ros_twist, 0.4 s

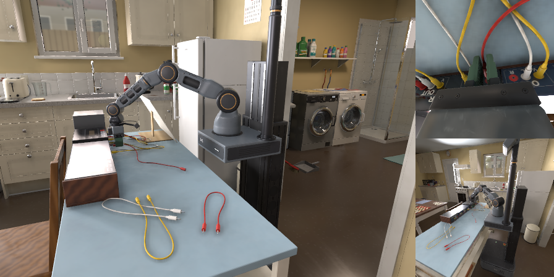R 560 -275 49, -1 0 -100, 3 100 0, 11. Base. Camera 704 1126 472, -41 -87 -28, -90 43 1

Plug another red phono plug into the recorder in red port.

twist: {linear: {x: 0.006, y: 0.001, z: -0.002}, angular: {x: 0.00, y: 0.00, z: 0.00}}
gripper: {position: 0.000}
cmd_vel: {linear: {x: 0.000, y: 0.000}, angular: {z: 0.000}}
